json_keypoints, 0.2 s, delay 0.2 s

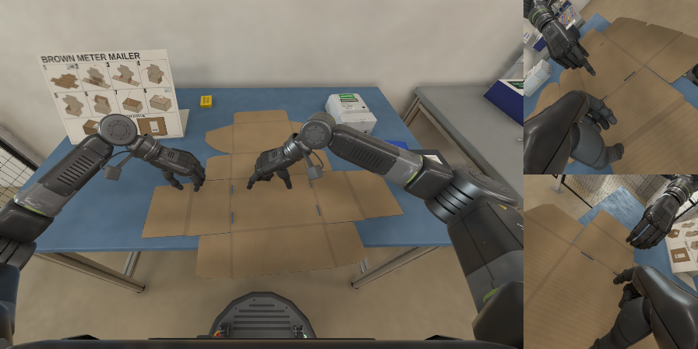R 425 -21 914, 0 0 -100, 0 100 0, 71, tips 15 -12 123, 16 105 123, 6 43 76, -10 40 67, -21 38 63. L 423 217 915, 0 0 -100, 0 100 0, 30, tips 15 -25 124, 21 -70 126, 4 -69 125, -12 -70 122, -28 -72 109. Base. Head 0 50. Camera 81 1 1401, 62 0 -78, 0 -100 0
{"right": {"points": [425.1, -20.5, 1034.2, 425.5, -66.3, 914.2, 425.3, 25.1, 914.1], "thumb": [14.8, -12.3, 122.8], "index": [15.7, 105.2, 123.4], "middle": [6.0, 43.0, 75.7], "ring": [-9.7, 40.1, 67.0], "little": [-21.2, 38.4, 62.7]}, "left": {"points": [423.5, 217.3, 1034.6, 423.2, 242.3, 914.6, 423.4, 192.4, 914.6], "thumb": [14.7, -24.7, 124.2], "index": [20.9, -69.7, 125.8], "middle": [4.2, -69.5, 125.3], "ring": [-12.4, -70.0, 121.6], "little": [-27.6, -71.7, 109.3]}, "base": [0.0, 0.0, 0.000], "head": [0.001, 0.871]}

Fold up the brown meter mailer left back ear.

{"right": {"points": [425.1, -20.5, 1034.1, 425.5, -66.5, 914.1, 425.3, 25.2, 914.0], "thumb": [14.9, -11.8, 122.9], "index": [15.6, 105.3, 123.3], "middle": [6.0, 42.9, 75.3], "ring": [-9.7, 40.0, 66.6], "little": [-21.2, 38.5, 60.4]}, "left": {"points": [423.4, 217.2, 1034.6, 423.2, 252.9, 914.6, 423.4, 181.7, 914.5], "thumb": [14.6, 1.3, 125.4], "index": [16.9, -96.8, 126.0], "middle": [5.7, -46.8, 95.5], "ring": [-10.9, -45.6, 97.9], "little": [-23.1, -51.7, 98.3]}}
